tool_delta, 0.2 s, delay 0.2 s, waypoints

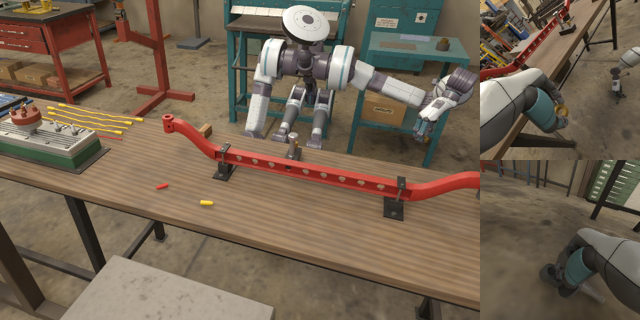R 329 1523 1377, 24 94 24, 89 -12 -44, 0, tips 19 51 149, 28 62 153, 5 74 153. L 755 732 1203, 0 100 -1, 83 0 55, 31, tips 20 -28 153, 29 -79 154, 5 -80 155. Base. Camera 1578, 0 58 82, 100 1 0

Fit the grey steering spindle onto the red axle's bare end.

R504501500502491499500t507524490i500480491m501490496 L500500500500500499486t505463488i500521493m501514494 B500500500
